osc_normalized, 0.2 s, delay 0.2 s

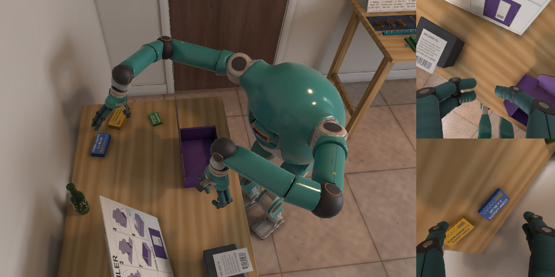R 612 -391 136, 31 -12 -94, 95 9 30, 126, tips 0 -76 145, 12 74 147, -12 74 147. L 517 138 182, 13 1 -99, 4 -100 -1, 28, tips 0 23 129, 12 -22 130, -12 -22 131. Base. Camera 871 536 1172, -39 -48 -79, -80 60 3

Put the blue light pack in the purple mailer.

[0.128, -0.007, -0.039, -0.118, 0.095, 0.321, -1.00, 0.000, 0.000, 0.000, 0.000, 0.000, 0.000, 0.000, 0.000, 0.000, 0.000, 0.000, 0.000, 0.000, 0.000, 0.000, 0.56, 0.000, 0.000, 0.000, 0.000, 0.000, 0.000, 0.000, 0.000, 0.000, 0.000, 0.000, 0.000]
